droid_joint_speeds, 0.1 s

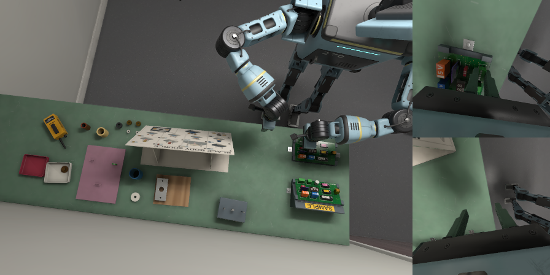R joints 126 54 -115 113 -86 76 140, 446 -273 121, 0 -1 -100, -99 -12 0, 60. L joints 98 1 -93 77 -101 85 -7, 467 -60 40, 0 1 -100, -99 -11 0, 13. Torso joints 464. Base. Camera 846 -455 1302, -22 -5 -97, -24 97 0

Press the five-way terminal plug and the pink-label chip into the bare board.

[0.00, 0.00, 0.00, 0.00, 0.00, 0.00, 0.00, 0.45, 0.00, 0.00, 0.00, 0.00, 0.00, 0.00, 0.00, 0.74, 0.000, 0.000, 0.000, 0.00]
